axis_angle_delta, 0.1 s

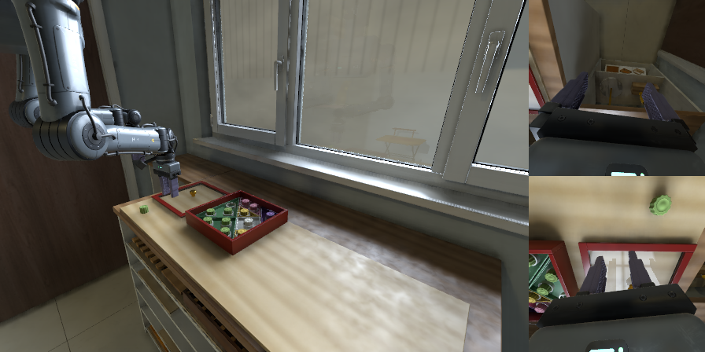R 263 -45 831, 0 0 -100, -28 96 0, 40. L 270 359 870, 0 0 -100, 0 100 0, 94. Base. Camera -25 -904 1206, 63 70 -35, 74 -67 1

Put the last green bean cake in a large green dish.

right position: -3.9 3.2 0.0; rotation: 0.00 -0.01 1.00 4.7
left position: 0.0 0.0 0.0
base: 0.0 0.0 0.0
